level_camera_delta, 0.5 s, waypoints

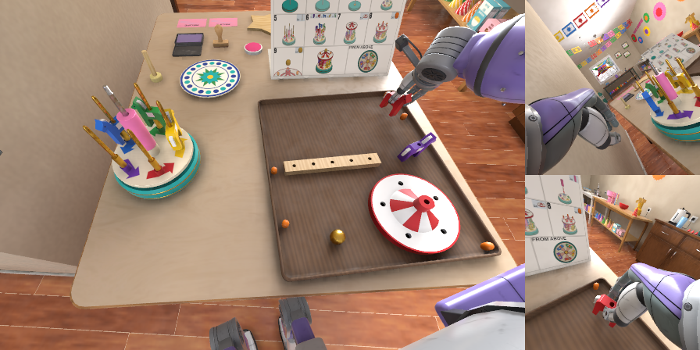R 382 406 497, -15 97 21, 81 0 58, 14, tips 17 31 124, 21 62 125, 4 59 126, -13 56 122. L -472 297 207, 10 87 49, -17 50 -85, 10, tips 15 -34 125, 21 -60 126, 4 -59 125, -12 -60 122. Base. Head -18 59. Camera 1206, 0 86 51, 100 0 0

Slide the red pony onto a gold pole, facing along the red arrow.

R499493500500500500486t499521493i499489496m501491496r501497498 L500500500500500500501t500500500i500500500m500500500r500500500 B500500500
